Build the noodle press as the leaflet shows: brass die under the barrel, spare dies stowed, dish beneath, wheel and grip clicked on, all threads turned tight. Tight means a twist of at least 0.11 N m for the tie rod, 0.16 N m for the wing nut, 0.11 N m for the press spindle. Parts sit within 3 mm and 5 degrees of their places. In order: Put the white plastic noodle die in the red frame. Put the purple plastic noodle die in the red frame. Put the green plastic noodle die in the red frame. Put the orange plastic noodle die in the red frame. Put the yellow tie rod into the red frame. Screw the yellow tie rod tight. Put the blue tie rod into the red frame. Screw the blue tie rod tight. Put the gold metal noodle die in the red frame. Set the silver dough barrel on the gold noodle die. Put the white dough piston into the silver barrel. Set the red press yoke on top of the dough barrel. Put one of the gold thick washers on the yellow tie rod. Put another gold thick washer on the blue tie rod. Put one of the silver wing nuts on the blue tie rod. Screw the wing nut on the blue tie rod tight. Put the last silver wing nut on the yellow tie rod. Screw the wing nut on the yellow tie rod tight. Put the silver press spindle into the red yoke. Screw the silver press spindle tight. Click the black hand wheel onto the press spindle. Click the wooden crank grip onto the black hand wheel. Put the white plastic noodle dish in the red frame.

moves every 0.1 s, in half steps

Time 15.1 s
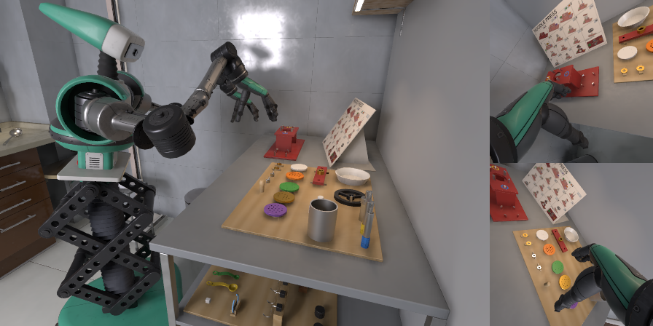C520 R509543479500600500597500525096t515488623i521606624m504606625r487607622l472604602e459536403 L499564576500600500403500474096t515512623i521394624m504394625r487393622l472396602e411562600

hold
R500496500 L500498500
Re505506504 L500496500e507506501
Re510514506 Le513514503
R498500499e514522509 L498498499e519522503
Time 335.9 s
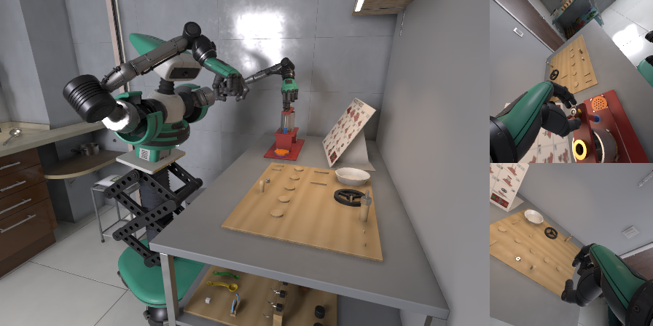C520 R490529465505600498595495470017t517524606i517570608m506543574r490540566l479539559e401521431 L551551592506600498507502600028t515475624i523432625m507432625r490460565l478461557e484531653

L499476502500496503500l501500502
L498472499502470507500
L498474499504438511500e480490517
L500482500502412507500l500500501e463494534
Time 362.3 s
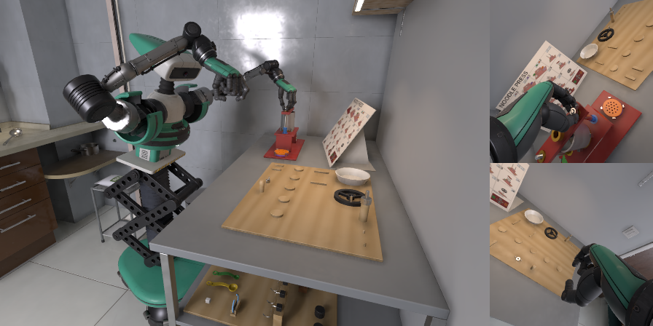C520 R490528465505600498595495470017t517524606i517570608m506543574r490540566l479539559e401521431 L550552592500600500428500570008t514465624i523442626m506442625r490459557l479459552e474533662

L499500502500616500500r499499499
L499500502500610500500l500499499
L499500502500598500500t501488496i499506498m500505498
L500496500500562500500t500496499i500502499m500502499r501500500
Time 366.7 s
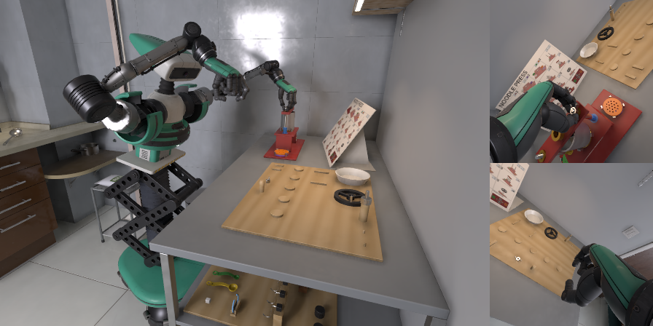C520 R490529465505600498595495470017t517524606i517570608m506543574r490540566l479539559e401522431 L550553593499600501428499570007t514464623i524441625m506443623r490460559l479460554e474532661

L499500502497616500500r500499498l500499498e535488467
L497500500498610499500i498511496l500499498
L497498500500598500500t502490497i499509497m500504499
L497496500500562500500t500497499i499503499m500502499l500500501
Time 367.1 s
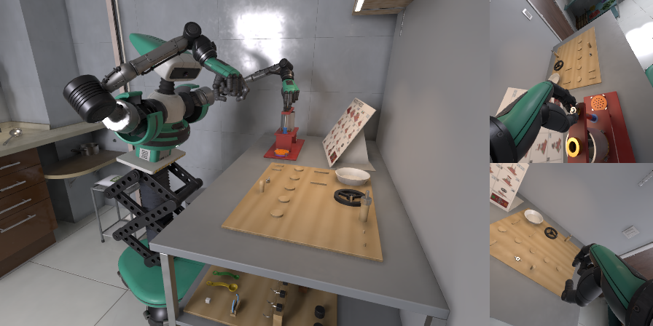C520 R490529465505600498595495470017t517524606i517570608m506543574r490540566l479539559e401521431 L551553593500600500497500600007t514464623i524441626m506443624r491459557l478459552e483530653

L496492502500520500500t500501500i500499500m500499500r500501501
L496482502500472500500i500498500m500498500
L496472502500438500500t500501500i500498500m500498500
L496472502501410498500t500502500i500497500m500498500e454500545
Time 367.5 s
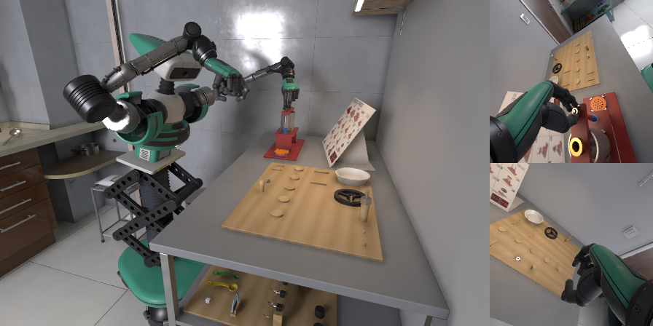C520 R490529465505600498595495470017t517524606i517570608m506543574r490540566l479539559e401521431 L550550593499600500487500599011t514465623i524439626m506441624r491460558l478459553e482530654

L498480499500396500500t500506500i500493500m500494500r500500502l500500501e450498544
L500490497500390500500t501508501i500493500m500493501l501501504
L500496497500390500500m500494501r499499504
L500498497501390498500i500499500r500500504l500501504
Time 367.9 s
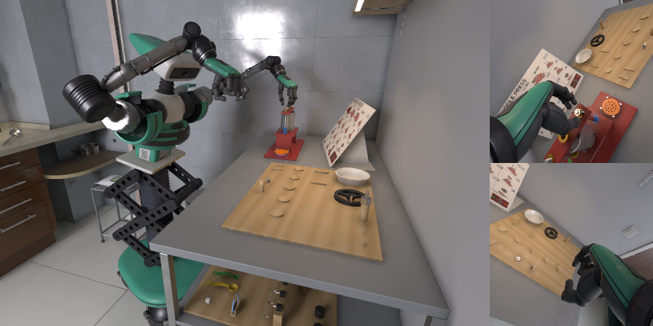C520 R490529465505600498595495470017t517524606i517570608m506543574r490540566l479539559e401521431 L550547593499600500422499563025t515473624i524431626m506434625r490460561l479460556e474530661

L501498498500390497500t500502500m500498500r500500504l500501502
L501498498501390498500r500500502l500500502e513462475
L501498498501388498500r500500502
L501498498503388500500e533444442
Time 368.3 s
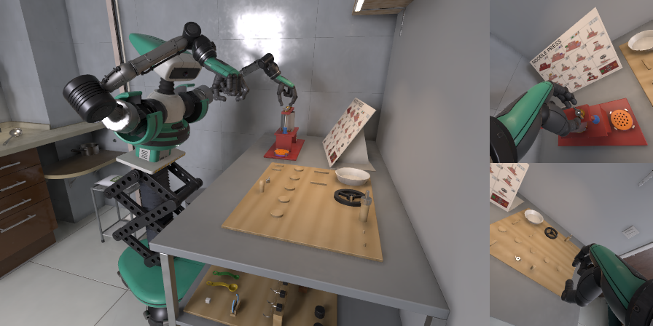C520 R490529465505600498595495470017t517524606i517570608m506543574r490540566l479539559e401521431 L550547593499600499401499490028t515475624i524432626m506432625r490460565l479461559e476523656

L501500498503390500500
L501500498503390500500e540446418
L501500498502388501500
L501500498502388501500e536458405
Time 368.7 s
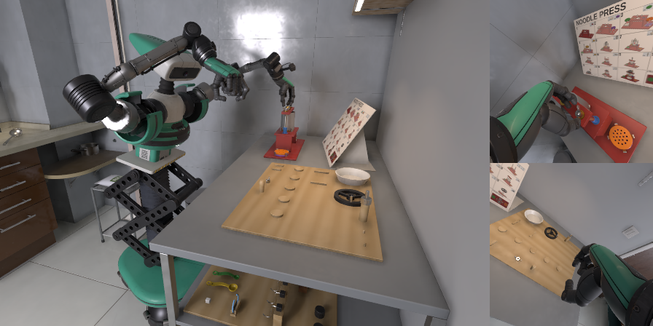C520 R490528465505600498595495470017t517524606i517570608m506543574r490540566l479539559e401521431 L551547593500600499437499422028t515475624i524432626m506432625r490460566l479461559e484513641

L501502498503392503500e519446396
L500500500503402503500e501436396
L499496502502418501500e492446407
L499494502501452498500
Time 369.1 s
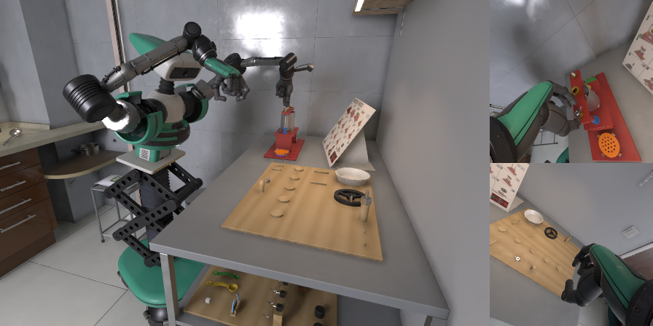C520 R490529465505600498595495470017t517524606i517570608m506543574r490540566l479539559e401521431 L551547592499600500502500400028t515475624i524432626m506432625r490460566l479461559e486502621

L499496502501482498500
L500500503500498500500e498496496
hold
hold
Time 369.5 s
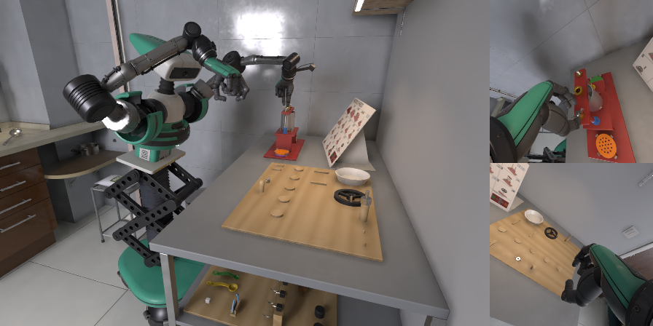C520 R490528465505600498595495470017t517524606i517570608m506543574r490540566l479539559e401521431 L551547593500600500510500400028t515475624i524432626m506432625r490460566l479461559e486501618

L498516496t500497500i500505499m500502500
L498532496500504500500t500492500i500507499m500508500
L500530497500512500500t500489500m500511500
L500514500500526500500t500496500i499504500m500505500e497508529
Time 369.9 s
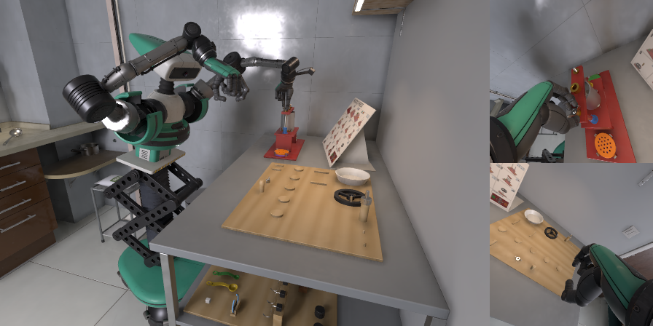C520 R490529465505600498595495470017t517524606i517570608m506543574r490540566l479539559e401521431 L551552592500600500506500400014t515468624i524438625m506439625r490460566l479461559e486502620

L500504500500556500500t500496500i499504500m500504500e488508552
L497502500500582500500t500501500i500504500m500499500e483520580
L498500499500602500500t500497499i500501500m500501500e480540601
L498500499499612502500t501490497i499504498m500504498r500499498l500500498e481562610
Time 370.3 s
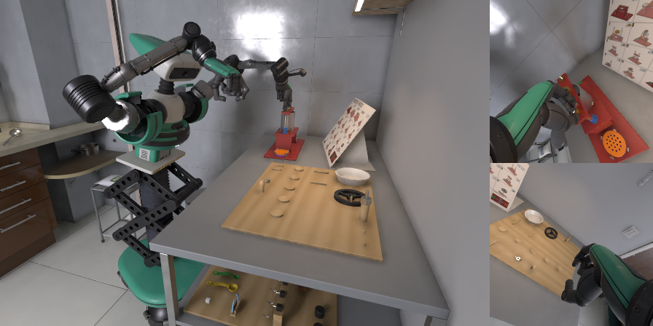C520 R490529465505600498595495470017t517524606i517570608m506543574r490540566l479539559e401522431 L550552592500600500455500411012t515466624i524439626m506440625r490460566l479461559e484506634

L498500499500616500500t501484495i498507497m499508497r500500497e477576608
L498500499498618499500t502485495i499508497l501500497
L498500499498618499500t502485495i499509498m500508497r500500497
L497500500500616500500m500507497r500500497l501499498
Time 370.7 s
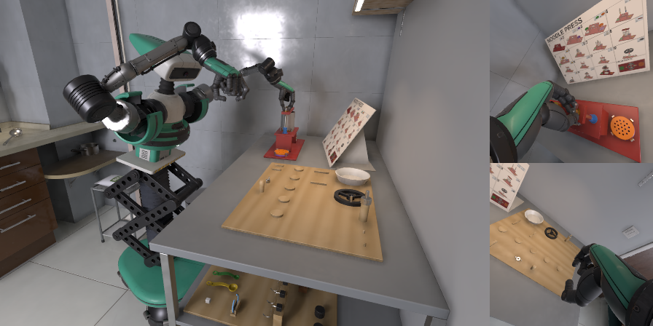C520 R490528465505600498595495470017t517524606i517570608m506543574r490540566l479539559e401522431 L550553592500600500404500474008t515464624i524440625m506442625r491460562l479461556e478521654

L498500499500616500500r500500497l500500498
L498500499500618500500i499508497r500500497l500500498
L497500500500618500500e487526518
L497500500500618500500r499499498l500499498
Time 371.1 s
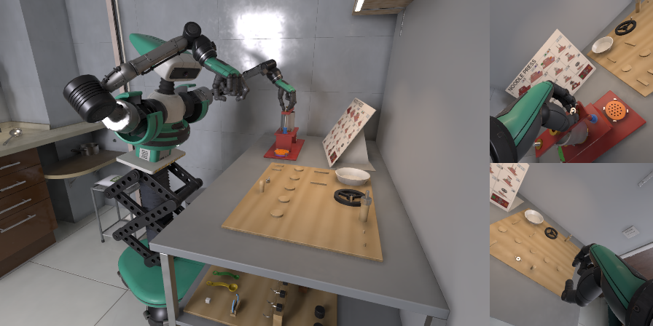C520 R490529465505600498595495470017t517524606i517570608m506543574r490540566l479539559e401522431 L550553593499600500416499554008t515464624i524441625m506442625r491460559l479460554e473531662

L497500500500618500500
L497502500500616500500
L498500499500610500500r500499499l500499498e548484452
L498500499500598500500t502488496i499505498m500505498l500499499
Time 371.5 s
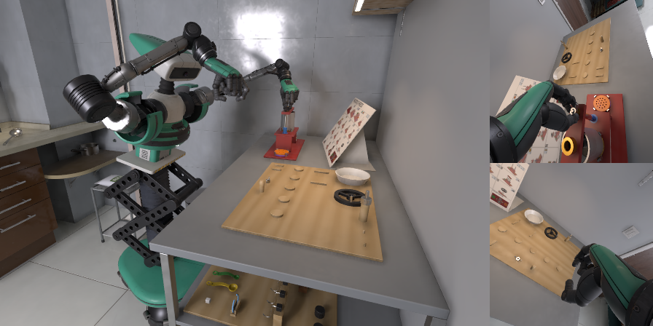C520 R490529465505600498595495470017t517524606i517570608m506543574r490540566l479539559e401521431 L550553593500600500481500598008t515464624i524441625m506443625r490459557l478459552e480530656

L497496500500562500500t500496499i500502500m500502500l500500501
L497492500499520502500t500501500i500499500m500499500r500501501l500501501
L497482500500474500500i500499500m500498500
L497474500500438500500t500501500i500498500m500498500
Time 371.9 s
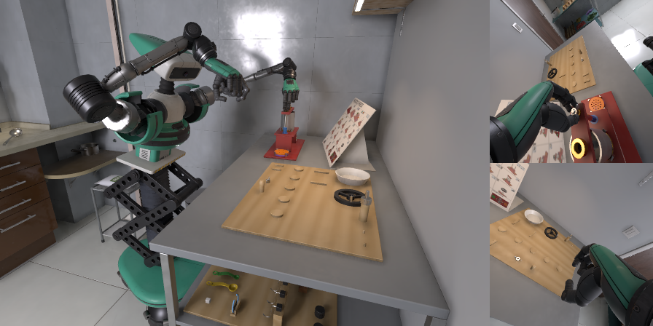C520 R490529465505600498595495470017t517524606i517570608m506543574r490540566l479539559e401521431 L551551593500600500500500600011t515467625i524439625m506441625r490459558l478459552e483528652

L496474499500412500500t500501500i500497500m500497500e451498545
L497482500500398500500t500506500i500494500m500493500r500500502l501500502
L498490499500392500500t500508500i500494500m500492500r500500504l500500503
L500496497500390500500l500501503
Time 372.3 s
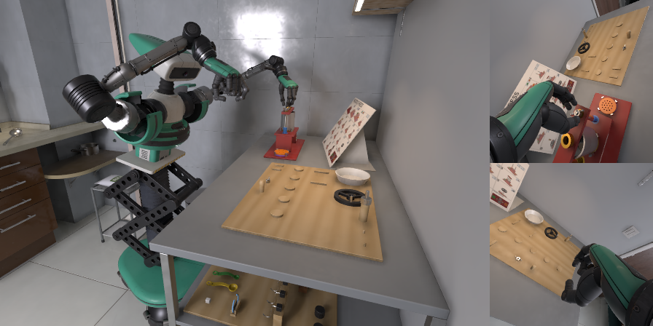C520 R490529465505600498595495470017t517524606i517570608m506543574r490540566l479539559e401521431 L550547593499600500437499578022t515471624i524434625m506435625r490460560l478460554e475529660

L500498497500388500500l500500503
L501498498501388498500r500500502
L501498498501390498500r500500502l501500502
L501498498501390498500r500500502
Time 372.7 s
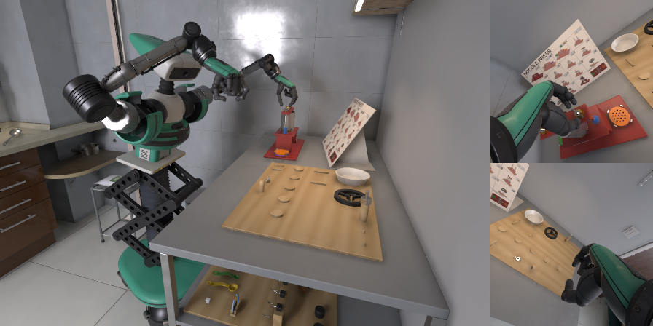C520 R490529465505600498595495470017t517524606i517570608m506543574r490540566l479539559e401521431 L550547592500600499401500510028t515474624i524432625m506432625r490460563l478460557e475525659

L501500498500388500500r500500502l500500501
L503500500502388501500r500500502l500500501e538442427
L501502498502388501500r500500502e537438416
L500498500502388501500
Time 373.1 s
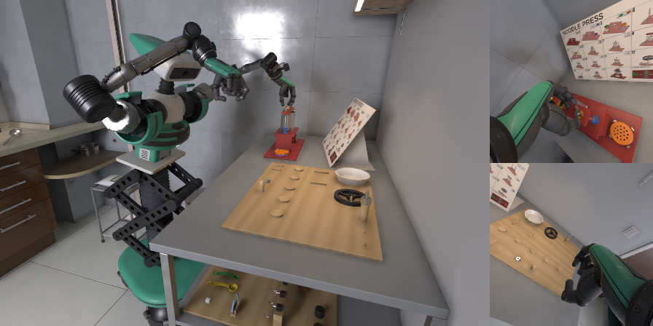C520 R490529465505600498595495470017t517524606i517570608m506543574r490540566l479539559e401521431 L551547592500600498423499436028t515474624i524432625m506432625r490460566l478460559e482515646

L500498500503388503500l500501501e536460405
L500502500502392504500e522450396
L500502500503402503500e504440396
L500496500502418501500l501500500e495448407
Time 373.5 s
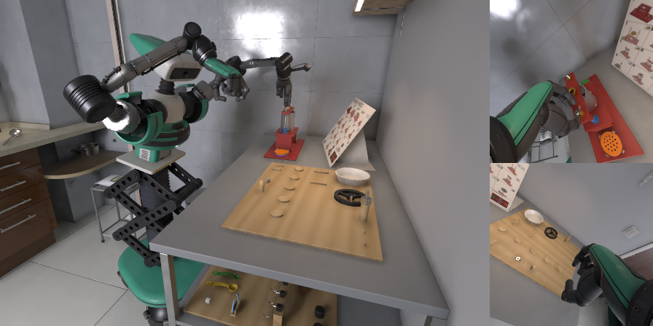C520 R490529465505600498595495470017t517524606i517570608m506543574r490540566l479539559e401521431 L551548592500600500488500401028t515474624i524432625m506432625r490460566l478461560e486505626

L499494502500452500500
L499498502500482500500
hold
hold
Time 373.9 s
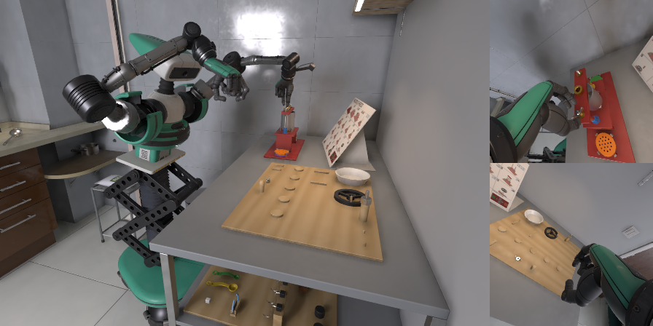C520 R490529465505600498595495470017t517524606i517570608m506543574r490540566l479539559e401521431 L551547592500600500510500400028t515474624i524432625m506432625r490460566l479461560e486502619

hold
hold
L498498499e497494495
hold
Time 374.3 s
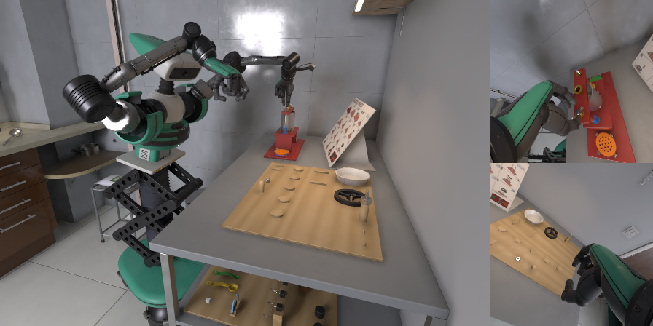C520 R490529465505600498595495470017t517524606i517570608m506543574r490540566l479539559e401521431 L551547592500600500509500400028t515474624i524432625m506432625r490460566l479461560e486501618

L498498499
hold
L500500500
hold
L502510501t500495500i500505500m500505500
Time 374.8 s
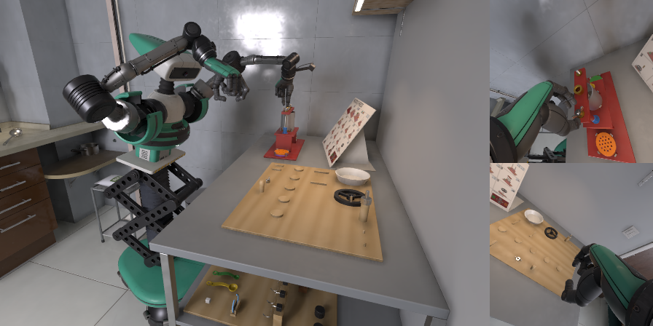C520 R490529465505600498595495470017t517524606i517570608m506543574r490540566l479539559e401521431 L551547592500600500509500400027t515474624i524432625m506432625r490460566l479461560e486501618

L500526503
L500532503500506500500t500495500i500506500m500505500
L502522501500516500500t500496500i500506500m500505500
L500508500500540500500t500496500i500506500m500505500e492504535
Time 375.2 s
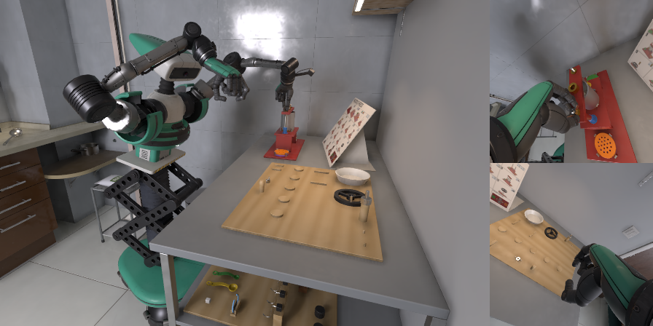C520 R490529465505600498595495470017t517524606i517570608m506543574r490540566l479539559e401521431 L551553592500600500501500400014t515468624i524440626m506439625r490460566l479461560e486502620

L497502500500570500500t500496500i500506500m500505500e486514567
L497500500500594500500t500495500i499501499m501500500e484532594
L498500499500608500500t501491497i498507497m500504498r500500499e484554606
L498500499498614499500t503473488i497517493m499512493r500500497l500500498e478568610
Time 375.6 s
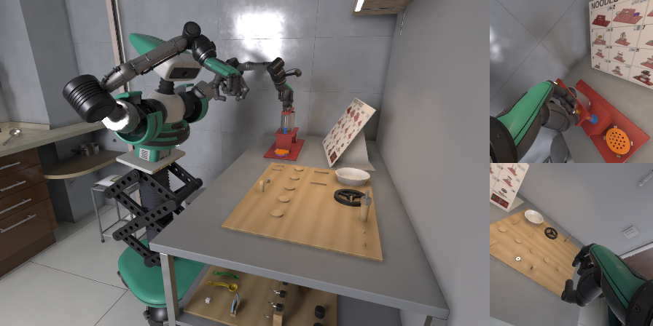C520 R490529465505600498595495470017t517524606i517570608m506543574r490540566l479539559e401521431 L551553592499600500438500422011t516465624i524439626m506441625r490460566l479461559e483508637

L498500499498616499500t505461478i496525489m498520489e474578603
L498498499500618500500t505458475i495525488m499521488r500500497l501500497
L500498497501618498500t503463479i496522490m498519489r500500497
L501498496498618499500t501460476i497524489m498520488r500500497l501500498
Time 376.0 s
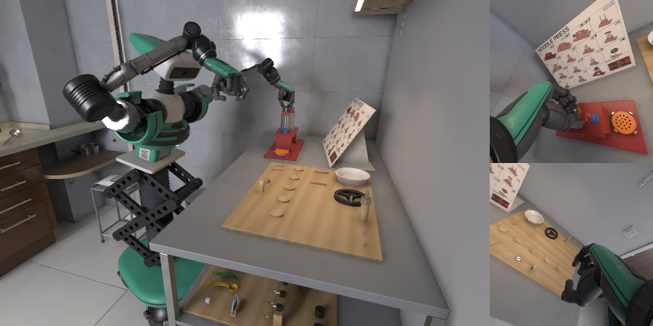C520 R490528466505600498595495470017t517524606i517570608m506543574r490540566l479539559e401521431 L550553594500600501400500493003t520464624i527442625m506451620r490460562l479461556e477523656

L500500494497618500500t501458473i493526487m499507496r500500497l500500498
L498500493499616502500m499506497r500500497l500500498e482532524
L498500493500608500500i494529485m501503499l500500498
L498498493498582499500t497460474i495529486m501501500r500499498l500499498
